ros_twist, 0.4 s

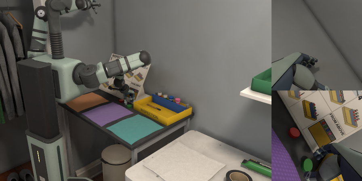R 422 -218 39, 2 -5 -100, 100 -6 2, 43, tips 12 11 104, 20 67 105, 5 67 105, -8 34 55. L 546 137 630, 79 18 -58, -44 -49 -75, 80, tips 12 7 104, 18 -85 106, 3 -86 105, -11 -86 102. Base. Camera -872 -1075 757, 79 49 -38, 53 -85 0

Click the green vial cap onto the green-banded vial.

right_twist: {linear: {x: 0.000, y: 0.000, z: -0.010}, angular: {x: 0.00, y: 0.00, z: 0.00}}
right_gripper: {position: 0.043}
right_thumb: {thumb_x: 0.000, thumb_y: 0.000, thumb_z: 0.000}
right_index: {index_x: 0.000, index_y: 0.000, index_z: 0.000}
right_middle: {middle_x: 0.000, middle_y: 0.000, middle_z: 0.000}
right_ring: {ring_x: 0.000, ring_y: 0.000, ring_z: 0.000}
left_twist: {linear: {x: -0.001, y: 0.001, z: 0.000}, angular: {x: 0.00, y: 0.00, z: 0.00}}
left_gripper: {position: 0.080}
left_thumb: {thumb_x: 0.000, thumb_y: 0.000, thumb_z: 0.000}
left_index: {index_x: 0.000, index_y: 0.000, index_z: 0.000}
left_middle: {middle_x: 0.000, middle_y: 0.000, middle_z: 0.000}
left_ring: {ring_x: 0.000, ring_y: 0.000, ring_z: 0.000}
cmd_vel: {linear: {x: 0.000, y: 0.000}, angular: {z: 0.000}}
